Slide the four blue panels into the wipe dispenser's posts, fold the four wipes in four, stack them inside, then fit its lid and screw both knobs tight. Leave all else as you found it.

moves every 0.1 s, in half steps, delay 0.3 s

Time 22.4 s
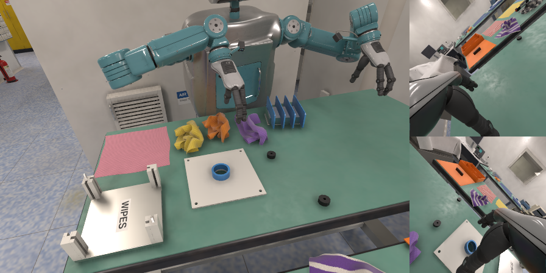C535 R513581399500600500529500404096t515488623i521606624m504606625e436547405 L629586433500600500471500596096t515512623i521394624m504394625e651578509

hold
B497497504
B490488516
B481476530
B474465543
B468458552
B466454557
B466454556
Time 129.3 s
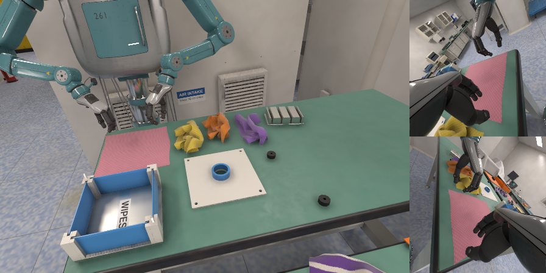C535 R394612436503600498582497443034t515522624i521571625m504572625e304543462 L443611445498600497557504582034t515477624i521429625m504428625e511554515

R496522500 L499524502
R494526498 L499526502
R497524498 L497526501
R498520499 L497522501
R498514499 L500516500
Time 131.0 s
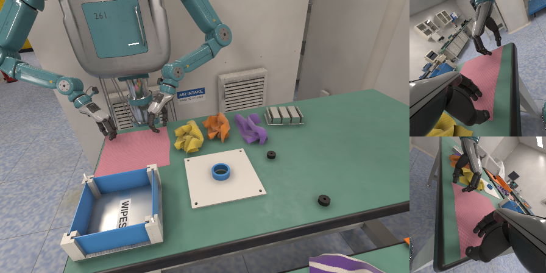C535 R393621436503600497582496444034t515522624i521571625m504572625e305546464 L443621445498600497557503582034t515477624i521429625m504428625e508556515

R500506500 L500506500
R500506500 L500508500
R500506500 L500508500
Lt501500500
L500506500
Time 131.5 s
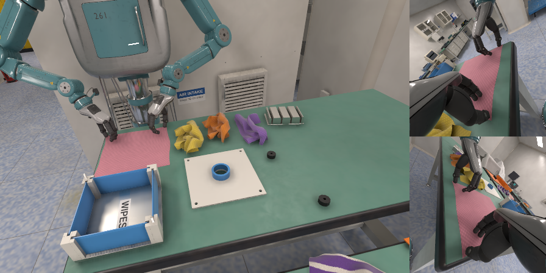C535 R393622436503600497582496444034t515522624i521571625m504572625e306546464 L443622445498600497557503582034t515478624i521429625m504428625e508556515

R500506500
hold
Lt501500501
R498506499
L500506500500498500500
R498506499503500502500t501501500 L500506500503498499500
R498506499504500505500 L500506500505500496500t502499500
R501506498505500508500 L500504500505500496500
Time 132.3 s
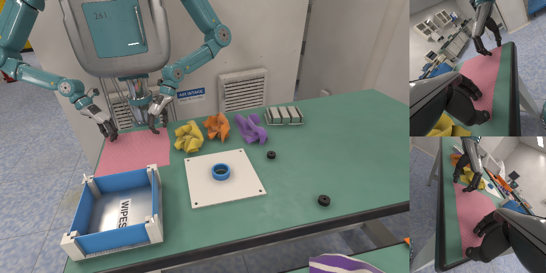C535 R393622436503600498582496444035t515522624i521571625m504572625e306546464 L442622445498600497557503582034t514478624i521429625m504428625e508556515

R501504498504502505500 L500504500505500496500
R500504500502502504500 L500504500504500498500
Ri500501500
R497506501 L501506503t499500500i500499501
hold
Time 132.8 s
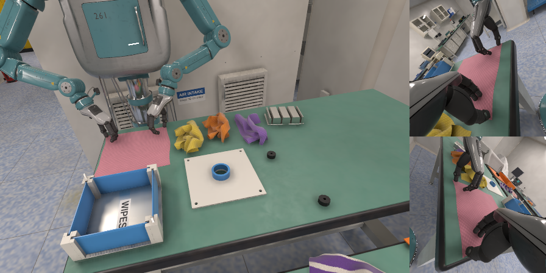C535 R393622436499600501582501443033t515522624i521570625m504572625e307546462 L442622445501600501557499582034t516478625i521429625m504429625e507556513

R497506501502500501500i500502501m500500501
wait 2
Li501498500
Rt500502500i500498500m500497500 Lt500496500i500502500m500503500
R497506501500500500500t500505500i500495500m500495500 Lt500494500i500505500m500505500
R496506502498500499500i500495500m500495500
Rt500504500i500495500m500495500 Lt500494500i500505500m500505500
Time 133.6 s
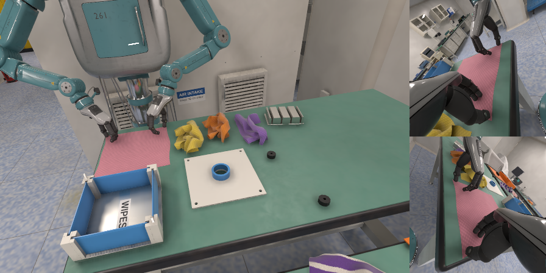C535 R393622436499600501582502443033t515523624i521570625m504571625e307546462 L442622445501600501556498582033t515478625i521429625m504429625e507556513

Rt500504500i500494500m500495500 L503508502501500498500t500495500i500505500m500505500
R497508501t500504500i500493500m500495500 Lt500495500i500506500m500505500
Rt500504500i500493499m500495500 L503508502501500498500t500495500i500506500m500505500
R494508501t500504500i500498499m500495500 Lt499495500i500501500m500505500
Rt500504500m500495500 L504508505t499495500m500505500
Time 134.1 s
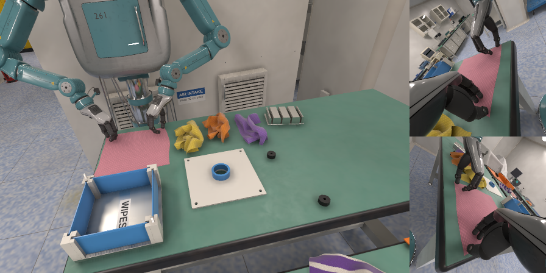C535 R393622436500600500582500443021t515529624i521566626m504564625e307546462 L442622445500600501557499582019t516469625i521434626m504436625e507557513

Rt500504500m500495500 Lt500495500i500500499m500505500
R496506500t500504500m500495500 L505508503t500494499m500505500
Rt500504500m500495500 Lt500494500m500505500
Rt500504500m500494500 Lt500495500m500505500
Rt500504500m500499500 Lt500495500m500505500
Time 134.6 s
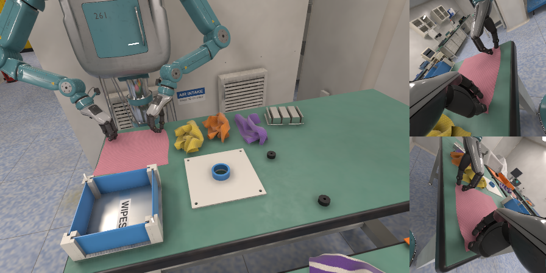C535 R393622436500600500582500443011t515534624i521564625m504557625e307546462 L442622445500600501557499582008t515462625i521434626m504443625e507557513

Rt499504500 Lt500495500m500505500
Rt499505500 Lm500501500
R496508500t499505500 Lt501487494i499509497m500505497
Rt500506500 Lt503473488i499518494m501511495
Lt504466482i499523492m501514493
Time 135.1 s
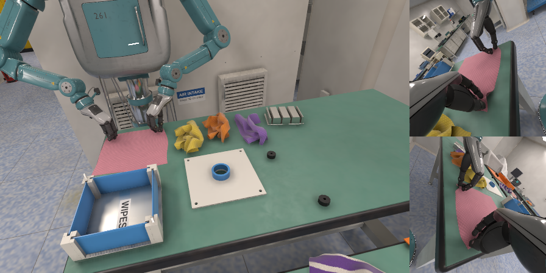C535 R393622436500600500582500443004t515539625i521563625m504554626e307546462 L442622445500600501557499582000t515456625i521435625m504449626e507556513

R496506500500500500500m500499500 Li499522492
Rt501512495i499492498m500494498
Rt503524488i499482494m501488495 Lt504470484i497522491m501507496
Rt504533482i499478491m501486493
Rt503528485 Lt505479488
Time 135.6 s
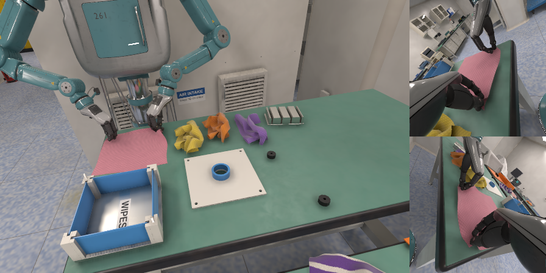C535 R393622436500600500582500443000t515545625i521563625m504555626e307546462 L442622445501600501557499582000t515449623i523438625m504457622e507557513

hold
Lm501504499
Rm500497499
hold
hold
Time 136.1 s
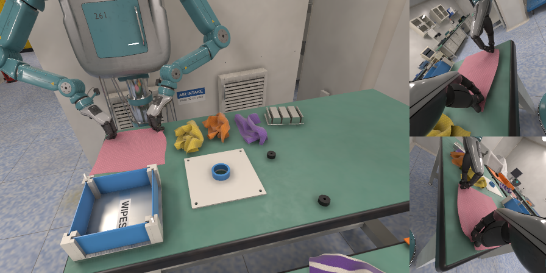C535 R393623436500600500582500443000t516553622i523558624m505544621e307546463 L442622445501600501557499582000t513441620i521442624m505460621e507557513

hold
Ri497481492
hold
hold
R498500499 L503500499
R499496497 L502494497
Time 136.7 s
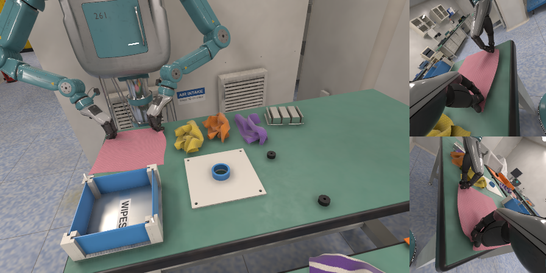C535 R393623436500600500582500443000t516553622i523559625m506543621e307546463 L442622445501600501557499582000t513441620i521442624m504460621e507557513

R502488494 L502486494
R504482493 L500480493
R503478492 L499480494
R503478492 L498480492
R504480493 L498478492
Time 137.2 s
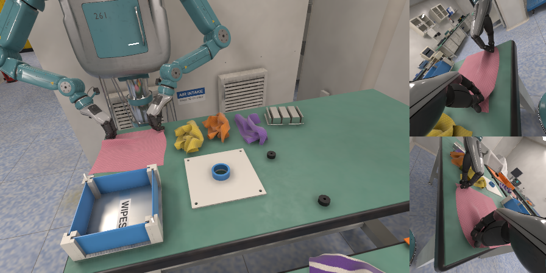C535 R393621435500600500582500443000t516555621i524559625m505542621e307546462 L442621445501600501557498582000t513441620i521443624m504460621e507556512

R504482493 L500480493t504502500i500505499m500493502
R503484495t503521486 L499484494
R502488497 L499490494t503503500
Rt502518489i496483493m499500500 Lt504488492i498516493m500498500
Rt501510494i497488496m499502502 Lt502496496i499510496m499496501
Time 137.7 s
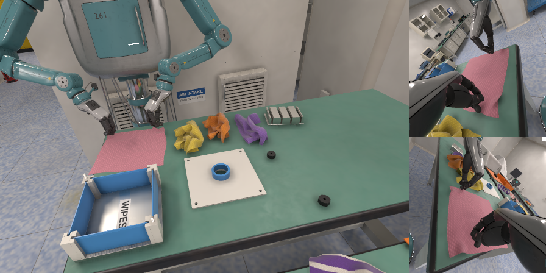C535 R394616433500600500582500443000t516554621i524559625m505542620e306544460 L442616443501600501557498582000t513442620i521442624m505460621e508556511

Rt500502497i498494498m498505503 Lt501504500i499504499m499493503
Rt500494501i500498500m499508505 Lt500511503i500499501m499490505
Rt499491501i500501500m498510505 Lt500512503i500498501m498489505
R501500498500502500500t498480504i501511502m498519507 L501500498500498500500t499524506i501489503m497481507
R500500496500506500500t498460505i501525503m497536506 L500500496500496500500t498538506i503473503m497460507
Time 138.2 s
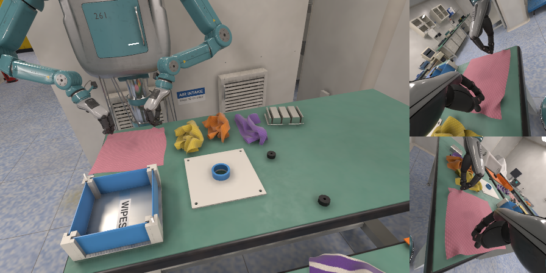C535 R394614433500600500582500443000t515553621i522560625m505541620e306544459 L442614442501600502557498582000t514444619i523442625m505459619e508556510

R502500494500510500500t499454502i500532501m500541502 L501500491500492500500t498546503i499470501m499455502
R501498491500514500500t500463499i499526499m501529499 L503498488500490500500t499539499i498475498
R503498488500518500500i499514497m502515497 L503498485500486500500t500524498i497486497m502481497
R503498488500520500500m501509498 L504500483500484500500m502493499
R503500485500522500500t500498500 L502500482500484500500t501503500
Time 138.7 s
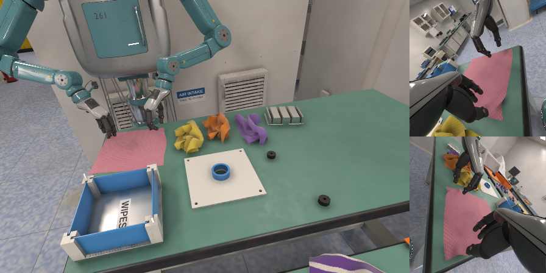C535 R395614432500600500580500440048t514517626i523583628m502577629e307545460 L442614441501600502554498584045t514480626i525417629m501422627e507556510

R503500488500522500500 L502498482498484499500
R503498485500522500500 L502498482497484501500
R504498486500520500500t501501500i499499500m501501500 L505498482499484502500t500499500i500501499
R503498485499520502500 L503498481500484500500
R503500485499522502500 L503498481498484499500
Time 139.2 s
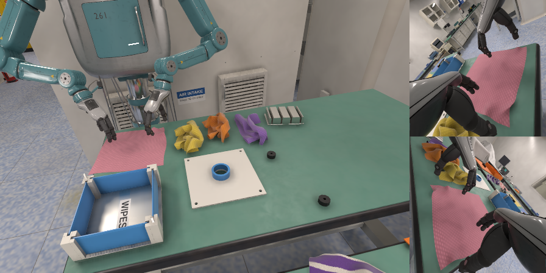C535 R395614429500600500568500426084t514497624i522597625m503595626e309548463 L443614437501600501542498591085t515503624i522403626m504404625e503558510

R503500485500522500500 L502500482498484499500
R503498488500520500500e516510501 L504500483500484500500
R504498486498520499500e516510501 L502498482500484500500
R503498485498522499500e518512502 L502498482500484500500
R501498487500522500500 L502498482500484500500
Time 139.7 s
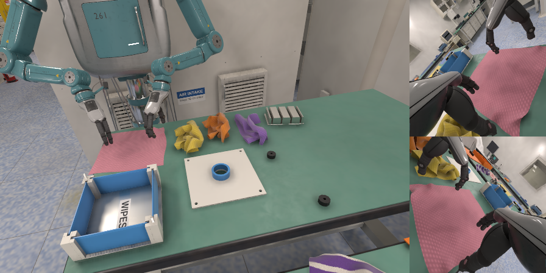C535 R396614425500600501552501415083t515498624i521596625m504596626e314552465 L444613432500600501528499596083t515502624i522404625m504404625e498561510

R501498487499520502500 L503498481498484499500
R504500486500520500500 L503498481498484499500
R504500486500522500500 L502500482500484500500
R503500488500520500500 L501500484500484500500
R500502488499518502500 L503502485498486499500
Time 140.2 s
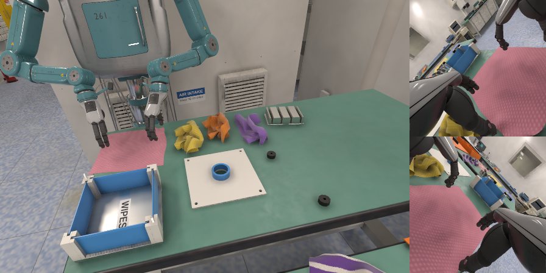C535 R397613421500600500535500406083t515498624i521596625m504596626e318555465 L444613427500600501514499599083t515502624i522404625m504404625e493563508

R501506491500514500500 L503506488498490499500
R503508492500510500500 L503510492500492500500
R500512496 L500512496
R501516498 L499516497
R500518500 L498518499
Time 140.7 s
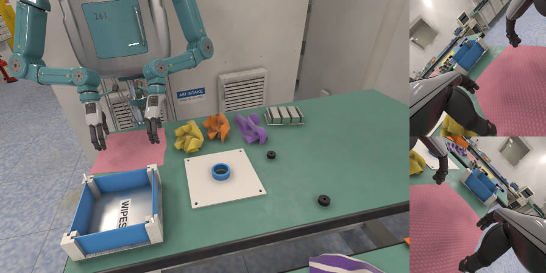C535 R397614418500600500518500402083t515498624i521596625m504596626e323558466 L445613423500600500501500600083t515502624i522404625m504404625e488565507

R500518500 L500518500
R502516501 L500516500
R500514500 L500514500
R500510500 L499510502
R500506500 L499506502
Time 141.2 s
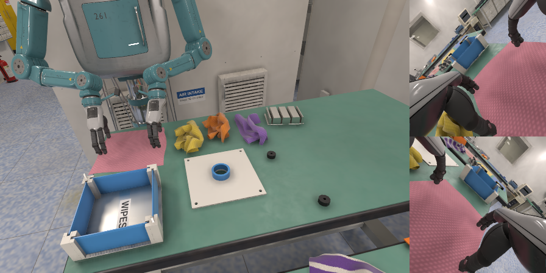C535 R397618417500600500516500401083t515498624i521596625m504596626e325559467 L445618422500600500499500600083t515502624i522404625m504404625e486565507

hold
hold
hold
R500502500 L500502500
R500506500 L500506500
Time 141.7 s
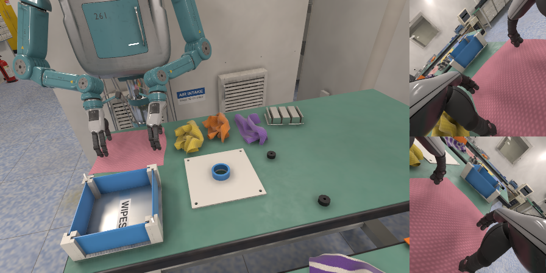C535 R398620417500600500516500401083t515498624i521596625m504596626e326559468 L445620422500600500499500600083t515502624i522404625m504404625e486565507

R500508500 L500508500
R499508502 L500508500
R500508500 L500506500
R500508500 L500506500
R500506500 L500508500
R500506500 L500508500
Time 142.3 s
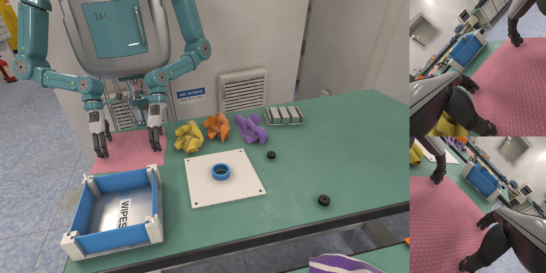C535 R397622418500600500516500401083t515498624i521596625m504596626e326559468 L445621422500600500499500600083t515502624i522404625m504404625e485565507

R500508500 L500508500
hold
hold
Rt500502500m500499500 L502508501502500501500t501497501i500502501m501501501
R499508502502500501500t500507500i500494500m500494500 Lt501492501i500508501m500507501
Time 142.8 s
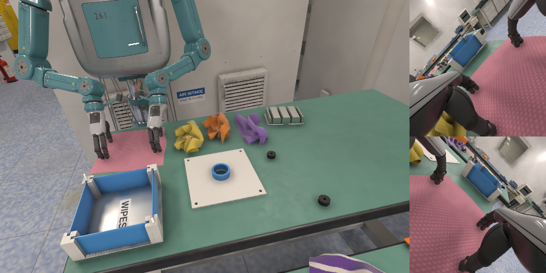C535 R398623417500600499516499401083t515498624i521596625m504596625e326560468 L445622422500600499499501600083t515503624i522404625m504405625e485565507

R499506502501500503500t500513500i500489500m500488500 L501508503501498498500t500486500i500513500m500512500
R499506502t500514500i500489500m500487500 Lm500512500
Rt500514500i500489500m500488500 L501508503501500498500t500488500i500510500m500512500
Rt500513500i500489500m500489500 Lt501488500i500505500m500510500
Rt501509500i500495500m500498500 Lt501490500i500505500m500505500
Rt502521497i500487498m500494499 Lt501496500i500505500m500504500
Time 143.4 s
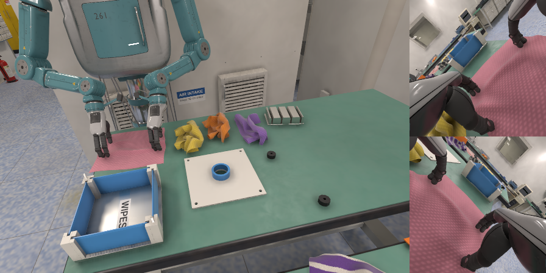C535 R398623418499600499516499401065t515506624i521586625m504586625e327560468 L445622422501600499498501600064t514494624i522416625m504414625e484565507

Rt503532492i500479495m500490497 L503506499t501496500
Rt503531491i500479495m500488497 Lt501496500
Rt501516496i500487498m500490499 L503506502t501494500i499504500m500502500
R500502500t500500502i500497501m500495501 Lt502482497i499512498m500506499
R500504500t499494504i500500502 Lt502474494i499518496m500509498
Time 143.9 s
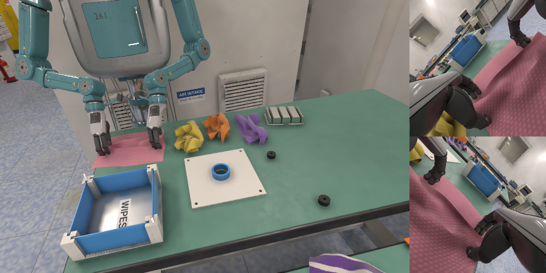C535 R398623417499600499516500401027t516530622i521569624m504574624e327560468 L445622422501600499498501600048t514486624i522423625m504424625e484565507

R500508500t499493503i500501501m500498501 L503508499t502481496i500513497m500508498
Rt499494503m500498501 Lt500494499i500505499
Rt499494502i500503501 L502504501t499504502i500499501m500502501
R499506502t499494502 L502506501t499507503i500498502m500501502
Ri500503502m500501501 Lt499507503i500497502
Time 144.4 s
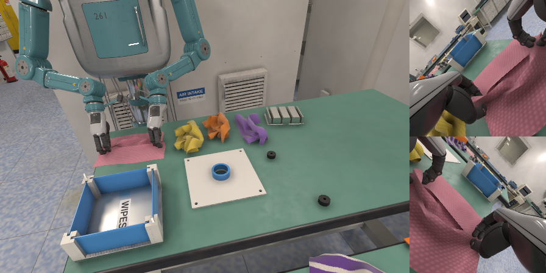C535 R398623417499600499516499401007t516539621i521559623m504564623e327560468 L445623422501600499498501600012t517463620i521439622m504433623e484565507

Rt500494502
Ri500503501m500501501 Li500498501m500501501
Lt499505501
Li500498501
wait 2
Rt500496502 Lt500500501i500501500m500501500
L501508503t500495499i500504499m500502499
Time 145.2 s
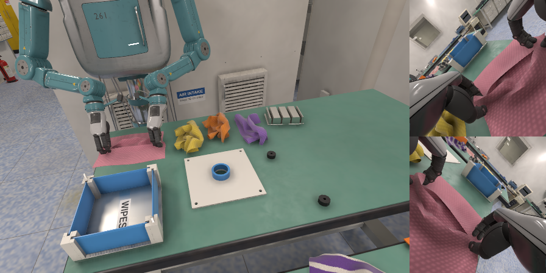C535 R398623417499600499516499401013t515534623i521562624m504563624e327560468 L445622422501600498498502600015t516468623i521438624m504437624e484565507

L501506503t501489497i500507498m500504499
Li500507498m500504499
L503504499t501492498
Rt500496501 Lm500502500
L502504501t500496499i500503499
Lt500495499i500504499m500502500
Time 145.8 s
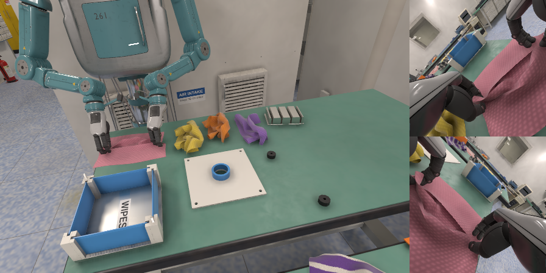C535 R398623417499600499516499401014t515534623i521563625m504563625e327560468 L445623422501600499498501600003t516460621i521444623m504441623e484565507

Lm500503500
L502506501
Lt500494498i499505499m500503500
hold
Li500506499
Lt500493498m500503499
Lt500492498i500506498
R496508502t500495501i500500501 Lm500503499
R496502502t500494501i500502501m500502501 Lt500491497i499506498
R498492503t500493501i500503501m500503501
R499482502t500494500i500504500m500503500 L502508501
R501474498 Li500507498m501503499
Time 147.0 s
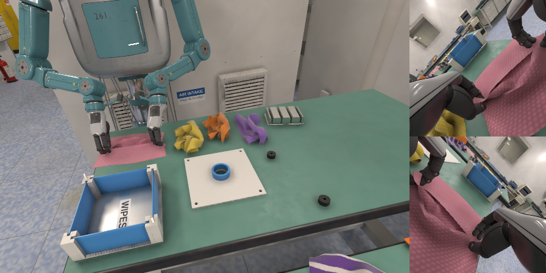C535 R398623417499600499516499401014t515534623i521563625m504564625e327560468 L445623422501600498498502600000t516460622i521445624m504444624e484565508

R499472497t500498500
R499476497m500501500
R501482498 Lt500490497m500503499
R501488498
hold
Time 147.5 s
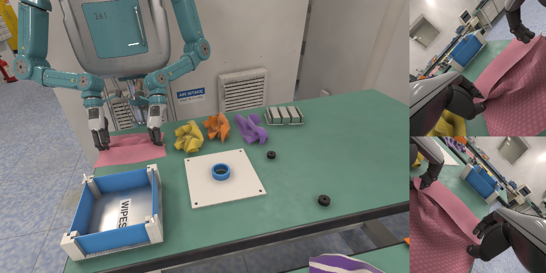C535 R397618418499600499516499401025t515526624i521567625m504567625e326559468 L445622422501600498498502600000t516460622i521446624m505444624e484565507

Li499507498m500504499
hold
Lt500489496i499508497
Li500508497
Lm500504498
R503502499
